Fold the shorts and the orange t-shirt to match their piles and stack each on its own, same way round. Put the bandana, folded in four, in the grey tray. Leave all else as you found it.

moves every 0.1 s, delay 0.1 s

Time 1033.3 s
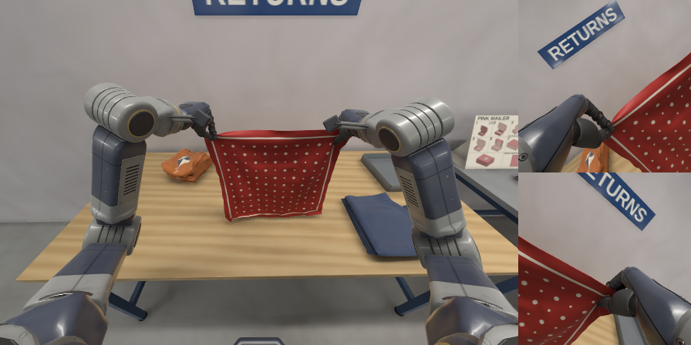C540 R559562360500589545510456589000t517545625i526552626m506546625r490543556l478541551e601590296 L470558361516589542482544412000t513458624i523457623m509446627r490457556l478458551e420592304 E500540

R500484485500502500500 L499484485
R500486487500502500500 L499486487
R500490490 L500490490
R500495495
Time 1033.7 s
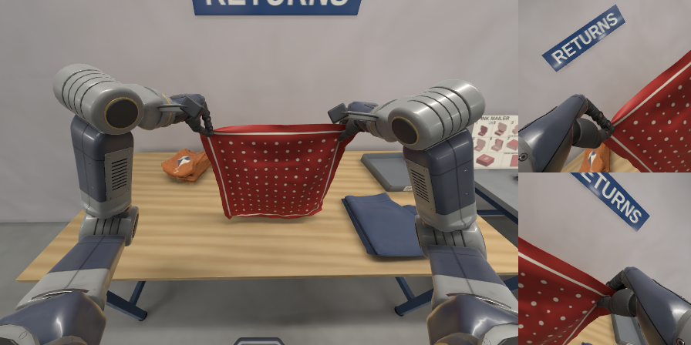C540 R559556355501590544512456589000t517546625i526552626m506546625r490543556l478541551e601584299 L470551355516589542482544412000t513458624i523457623m509446627r490457556l478458551e420586307 E500540

L500498498
Le497498499
hold
R499499498
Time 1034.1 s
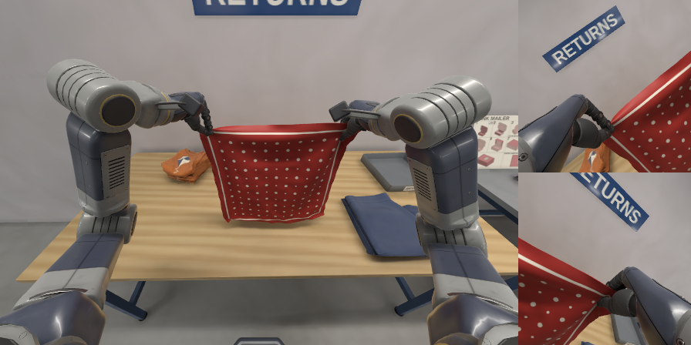C540 R559555354501590544512456589000t517546625i526552626m506546625r490543556l478541551e601583299 L470551355516590541482544412000t513458624i523457623m509446627r490457556l478458551e420585307 E500540

hold
hold
hold
hold
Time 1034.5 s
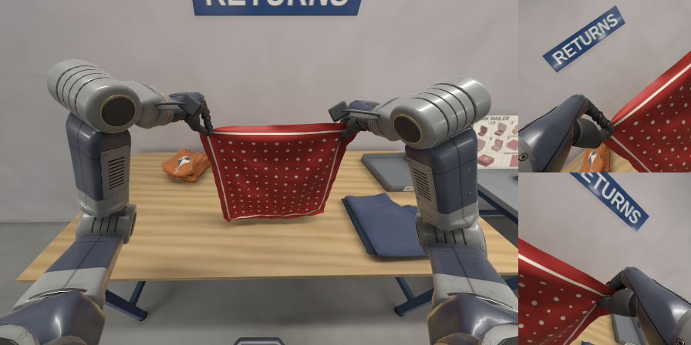C540 R559555354501590544512456589000t517546625i526552626m506546625r490543556l478541551e601583299 L470551355516590542482544412000t513458624i523457623m509446627r490457556l478458551e420584307 E500540

hold
hold
hold
hold
